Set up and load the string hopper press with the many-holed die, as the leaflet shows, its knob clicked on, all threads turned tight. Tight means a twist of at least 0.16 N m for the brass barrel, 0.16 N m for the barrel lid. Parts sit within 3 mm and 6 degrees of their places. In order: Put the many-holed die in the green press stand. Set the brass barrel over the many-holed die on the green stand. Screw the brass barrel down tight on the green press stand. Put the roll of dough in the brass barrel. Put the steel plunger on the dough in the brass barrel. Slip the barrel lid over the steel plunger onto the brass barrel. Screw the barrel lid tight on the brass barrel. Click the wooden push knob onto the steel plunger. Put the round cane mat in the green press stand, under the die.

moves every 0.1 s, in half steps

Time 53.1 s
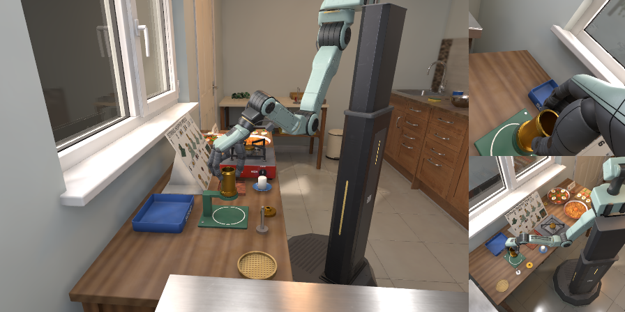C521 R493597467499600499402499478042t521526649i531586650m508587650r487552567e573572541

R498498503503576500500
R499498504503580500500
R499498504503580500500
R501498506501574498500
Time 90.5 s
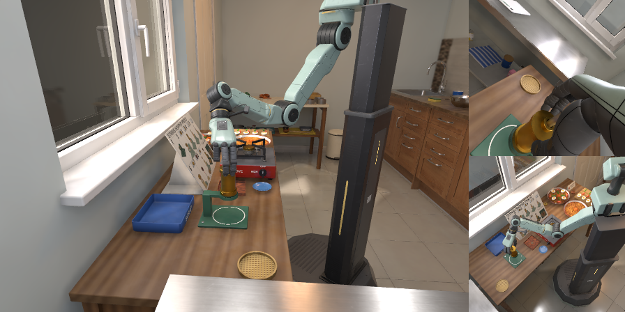C521 R493592467500600499502499400051t520521649i531591650m508592650r487550568e554563545

R500498500500578500500
R500498500500578500500
R500498500499576502500
R500498500499574502500
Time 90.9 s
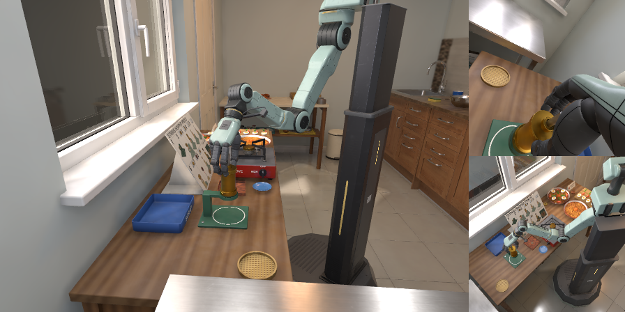C521 R493592467500600499445499416051t520521649i531591650m509592650r486552567e566571546

R500498500500574500500
R498498499502574501500
R497498500502574501500
R499498502502576501500t503524495
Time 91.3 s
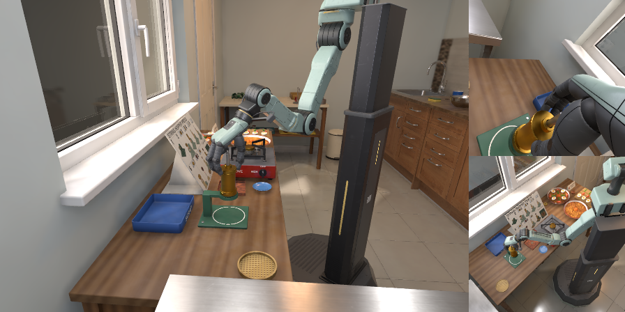C521 R493592467499600499409499460051t520521649i531591650m508591650r486552567e572572542

R499498502502576501500
R499498502500576500500
R499498502500570500500
R499498502502558501500t501518497i498491499m499492498
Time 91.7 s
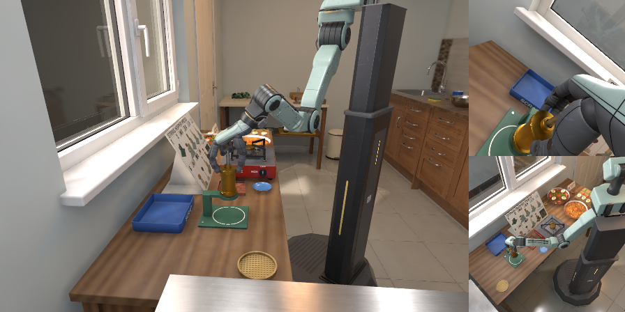C521 R493592467499600500401499515051t521521649i531591650m508591650r486552567e572566532

R499498502502532501500t500506500i499497500m500497500
R499498502500510500500t499500500i500501500m500501500
Rt500499500
R499500502501496498500i501501500m500501500
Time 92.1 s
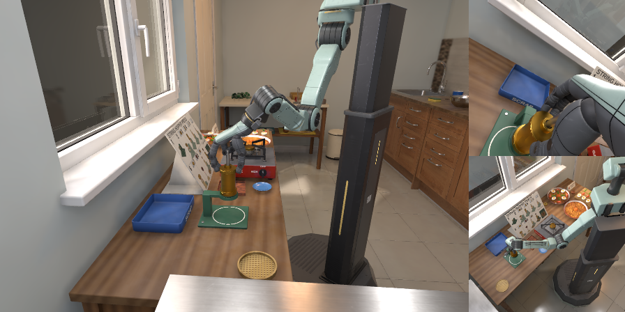C521 R493592467499600500405499530055t521518649i531592650m508592650r486552567e571564529

R500502500503474500500i500501500m500501500
R500502500500450500500t500499500i500503500m500503500
R500500503500436500500t499494500i500507500m500507500r500498503
R500500503500426500500i500506500r501497507
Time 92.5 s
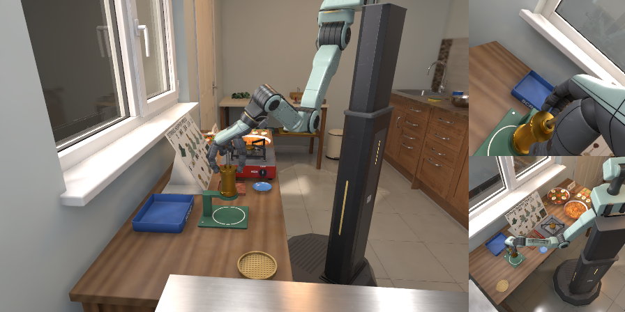C521 R493592467499600501400499498060t521516649i531595650m508595650r486552568e572568535

R502500501498422499500t499496500r501497508
R502500501498422499500t499500500r500498508
R500500500497424500500
R500500500497426500500r500500503
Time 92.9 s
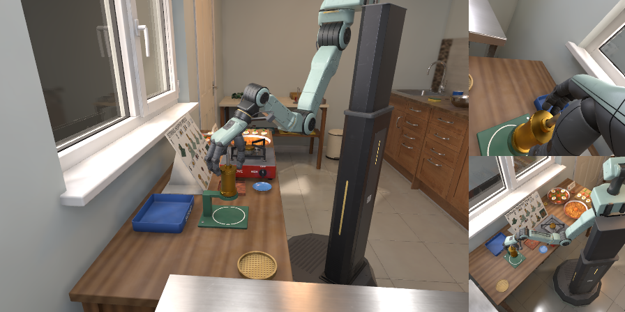C521 R493592467499600500418499443067t520513649i531599650m508599650r486548578e570572544

R502500501498424499500r500500502
R500498500498424499500
R499500502498424499500
R499500502498424499500
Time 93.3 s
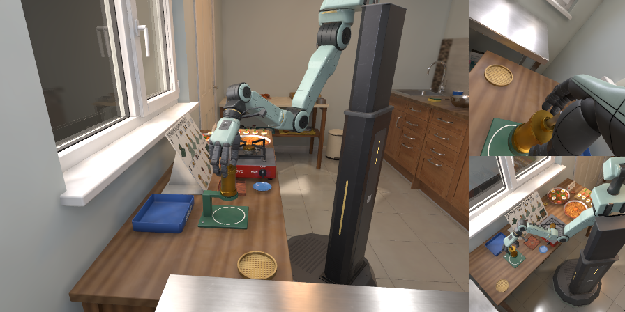C521 R493592468499600500463499407067t520513649i531599650m508599650r486548580e562569546

R500500500498424499500
R500498500498422499500
R500498500498420499500
R500498500500424497500
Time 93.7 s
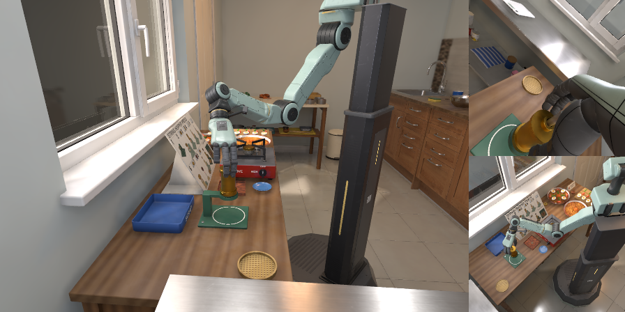C521 R493592468499600499522499402067t520513649i531599650m508599650r486548580e550559543

R500498500501432498500
R500498500500438500500
R503498500498440499500t500501500i499499500m500499500
R502498501500446500500t500504500i499495500m500495500
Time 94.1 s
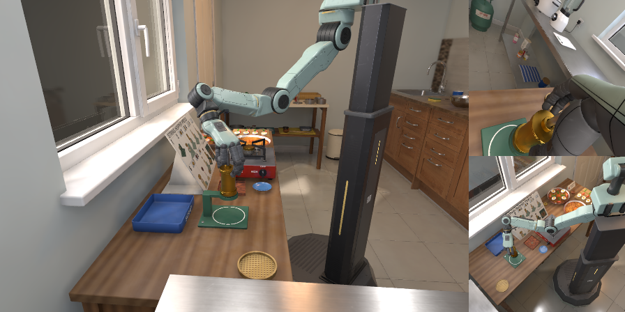C521 R493592468500600499566499425067t520513649i531599650m508599650r486548580e539545536

R500498500500454500500t500508500i500492500m500492500
R500498500501462498500t500510500i500494500m500495500
R500498500500478500500t500504500i500495500m500495500
Rt500499500i500499500m500499500
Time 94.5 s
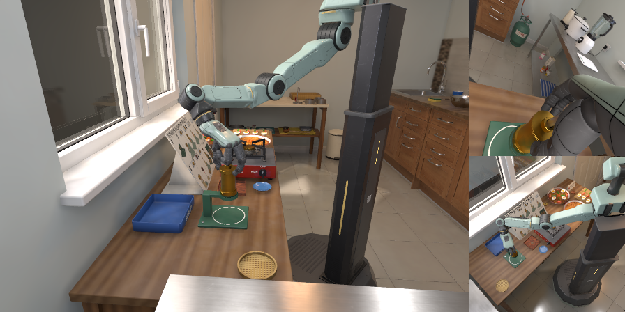C521 R493592467501600499584499446054t520520649i531593650m508593650r486548580e534532530

Rt500508499i499495500m500495499r500500498
Rt500518497i499492499m500491498r500500496
Rt501523495i499489498m500489497
Rr500500496
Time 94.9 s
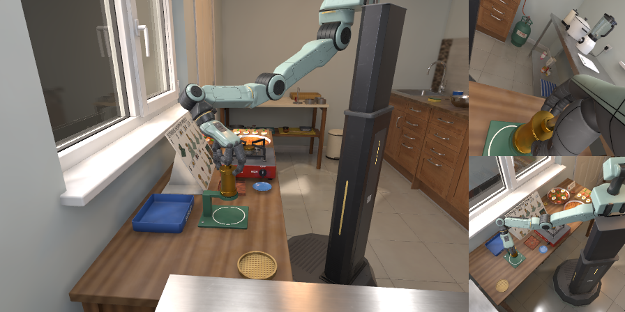C521 R493592468501600499584499446051t520521649i531591650m508592650r486548576e534532530

R500498500500512500500t501523496i499487498m500486497r500500497
R500498500500530500500r500500497
R500498500500542500500r500501497
R500498500500552500500t501523495r500501497
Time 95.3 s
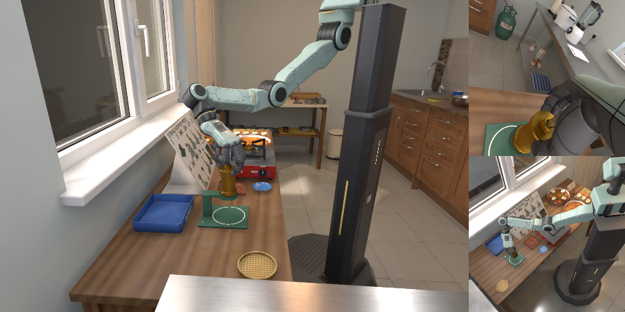C521 R493592467501600499572499431051t520521649i531591650m508591650r486548572e538541534

R500500500500558500500
R499500502500558500500m499487496r500501497
R499500502500564500500
R500500500500574500500
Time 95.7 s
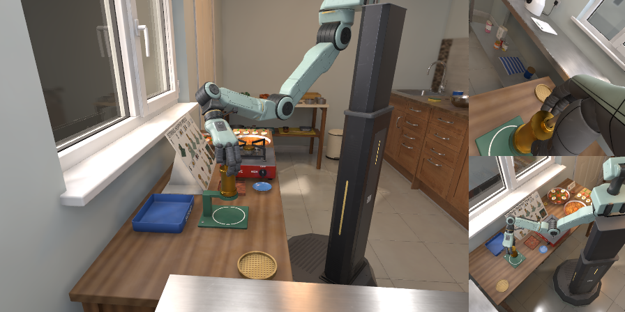C521 R493592467501600499533499406051t520521649i531591650m508591650r486550569e547556541

R500498500500578500500r500502498
R499498502500578500500
R499500502502578501500
R499498502500576503500
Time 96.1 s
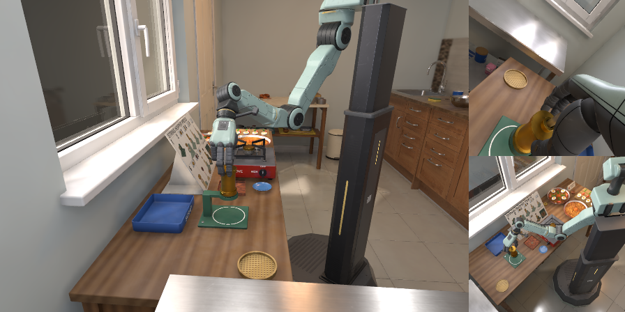C521 R493592467500600499474499404051t520521649i531591650m508591650r486552567e560568546

R500498500499576502500
R500498500500576500500
R499498502502574501500
R499498502502574501500
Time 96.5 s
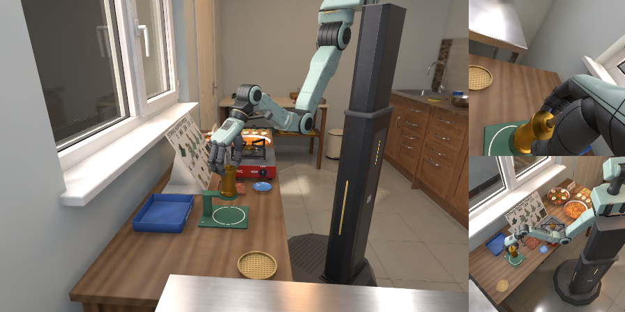C521 R493592467499600499425499434051t520521649i531591650m508591650r486552567e569572545

R499498502502574501500
R499498502502574501500
R499498502500576500500
R499498502500576500500
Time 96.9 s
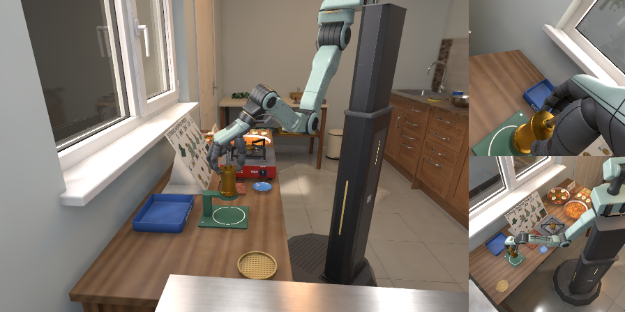C521 R493592467499600499401499486051t520521649i531590650m508590650r486552567e572570538

R499498502502570501500
R500498503503560500500t500519497i499491499m500491498
R500498503503536500500t500508499i499497499m500497499
R500498503500512500500t500499500i500501500m500501500
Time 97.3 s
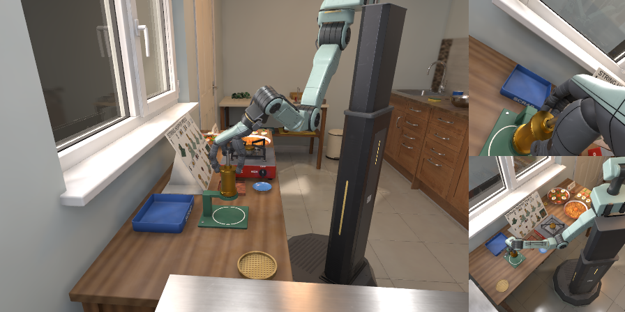C521 R493592467499600501404499529051t520520649i531590650m508590650r486552567e571564529

R500498503500502500500
R500500503500496500500i500501500m500501500
R500500500500476500500t499500500i500501500m500501500
R500500500500454500500t500498500i500503500m500503500
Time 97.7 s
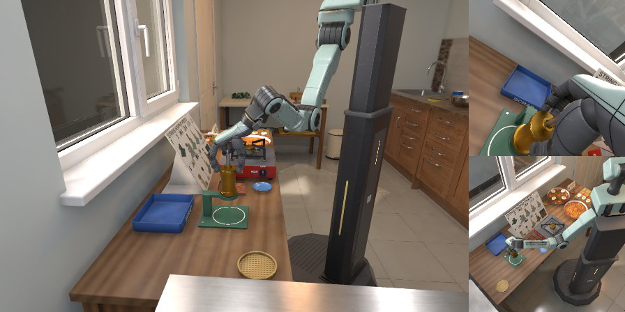C521 R493592467499600500403499522055t521518649i531592650m508592650r486552567e571565530

R500500503500436500500t499495500i500506500m500506500r500499503
R500500503500426500500t499493500i500507500m500506500r500499506
R500500503500424500500t499496500r500499507
R500500500498426499500m500502500r500499507
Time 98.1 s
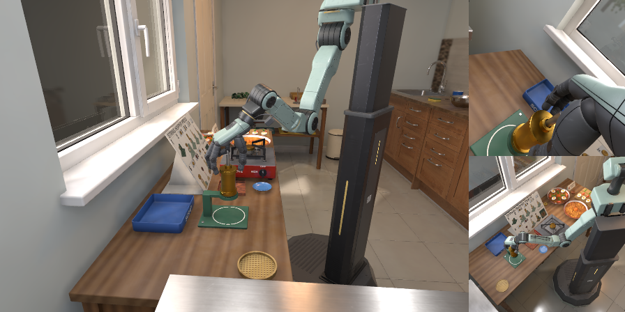C521 R493592468499600501405499470068t520512649i531599650m508598650r486551572e572571540

R501500498498426499500t500501500i499500500r500499506
R500500500498426499500r500498505
R500498500497426500500
R500498500497428500500
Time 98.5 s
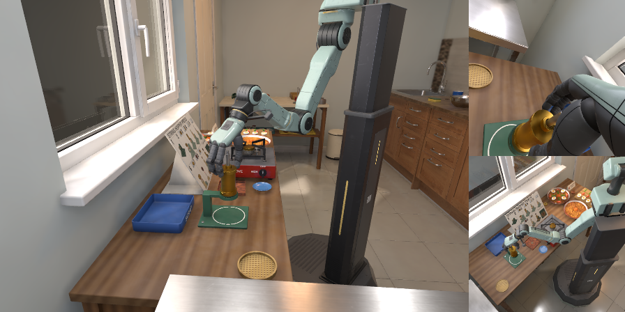C521 R493592468499600500436499423067t520513649i530599650m508599650r486549579e567572546

R500500500498428499500
R500500500498426499500
R500498500498424499500
R500498500500422497500
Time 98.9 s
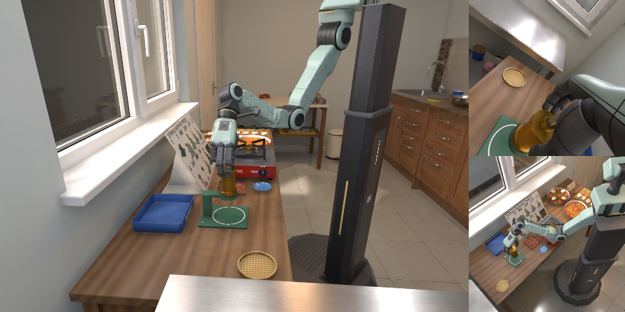C521 R493592468499600499487499401067t520513649i530599650m508599650r486548579e558566546

R498498499500420497500
R498498499498422499500
R500498500498428499500
R500498500501436498500
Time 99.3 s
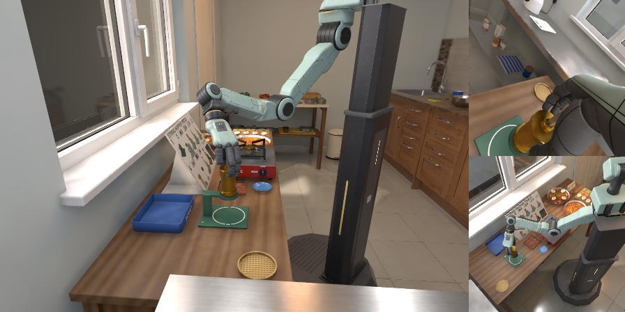C521 R493592467500600499544499410067t520513649i530599650m508599650r486548579e545553540

R500498500501440498500
R502498501500446500500t500503500i500497500m500496500
R500498500500454500500t500507500i500493500m500493500
R500498500500460500500t500510500i500490500m500490500
